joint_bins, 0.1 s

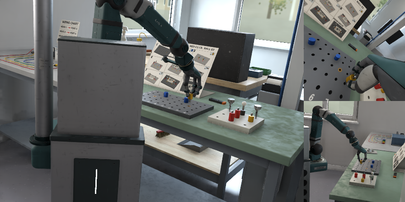R joints 57 -5 127 21 -1, 315 -363 941, -1 -1 -100, 56 -83 0, 14, tips 15 32 124, 22 62 125, 4 61 125. Torso joints 480. Base. Camera -976 -55 1272, 96 -10 -28, -8 -99 9

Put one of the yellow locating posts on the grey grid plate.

117 127 130 127 128 1 128 128 128 128 128 128 128 128 128 128 128 128 128
